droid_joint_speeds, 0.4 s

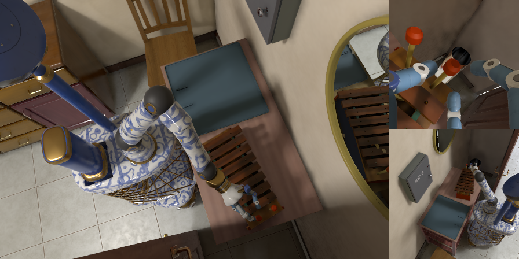R joints -3 31 -52 127 1 -27 117, 440 -432 241, 46 -76 -45, -86 -51 0, 45, tips 0 -31 147, 26 15 147, -26 15 146. Torso joints 548. Base. Camera 340 -438 1400, -1 33 -94, 95 -30 -11

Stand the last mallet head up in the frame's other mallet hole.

[-0.84, -0.43, -0.72, 0.25, 0.26, 0.26, -0.42, 0.66, 0.000, 0.000, 0.000, 0.000, 0.000, 0.000, 0.000, 0.000, 0.000, -0.001, 0.000, 0.000, 0.000]
